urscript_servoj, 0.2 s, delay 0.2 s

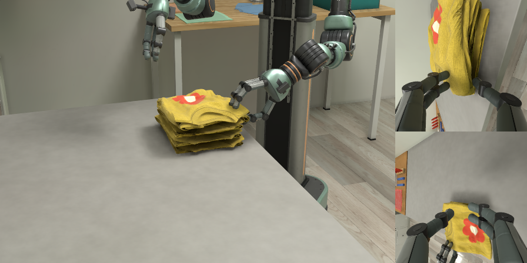R joints 53 -16 68 -5 -88 142, 744 -68 1012, 53 18 -83, -54 -68 -49, 25, tips 0 -22 146, 12 21 147, -12 21 146. L joints 23 7 80 48 -61 -50, 688 158 868, 63 -56 -53, -39 35 -85, 41, tips 0 29 145, 12 -29 146, -12 -29 147. Torso joints 682. Base. Camera 1941 689 1379, -82 -43 -39, -46 89 -1
servoj([0.9247, -0.2764, 1.1845, -0.0788, -1.5328, 2.4708]) # right
rq_move(204) # right
set_thumb([0.000, -0.022, 0.146]) # right
set_index([0.012, 0.021, 0.147]) # right
set_middle([-0.012, 0.021, 0.146]) # right
servoj([0.4037, 0.1286, 1.3975, 0.8432, -1.0641, -0.8647]) # left
rq_move(172) # left
set_thumb([0.000, 0.029, 0.145]) # left
set_index([0.012, -0.029, 0.146]) # left
set_middle([-0.012, -0.029, 0.147]) # left
set_torso([0.682])
set_base([0.000, 0.000, 0.0000])

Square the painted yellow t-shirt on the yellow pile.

rq_move(203) # right
set_middle([-0.012, 0.020, 0.147]) # right
servoj([0.4074, 0.1271, 1.4043, 0.8372, -1.0712, -0.8558]) # left
rq_move(255) # left
set_thumb([0.000, -0.002, 0.134]) # left
set_index([0.012, -0.004, 0.139]) # left
set_middle([-0.012, -0.004, 0.139]) # left
set_base([0.000, 0.000, -0.0001])
